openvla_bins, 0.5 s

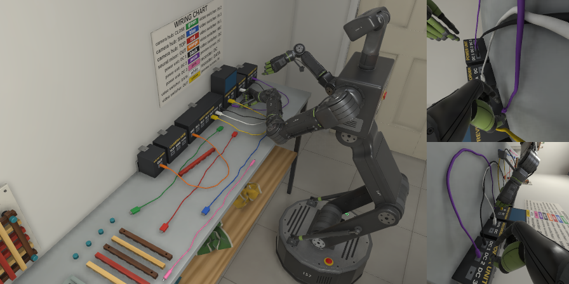R 301 -406 2066, -71 21 67, -49 54 -68, 9, tips 16 29 124, 16 64 126, 6 43 74, -10 40 66, -21 39 60. L 156 -207 1951, -82 40 40, -8 62 -78, 13, tips 15 -28 124, 15 -67 125, 6 -44 74, -10 -40 66, -21 -39 59. Base. Camera 1911, -1 -78 -62

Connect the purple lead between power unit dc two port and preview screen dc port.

132 127 124 128 128 128 25 128 128 128 128 128 128 128 128 128 128 128 128 128 128 128 110 131 134 129 144 141 35 128 127 129 127 129 128 128 128 128 128 128 128 128 128 128 128 128 128
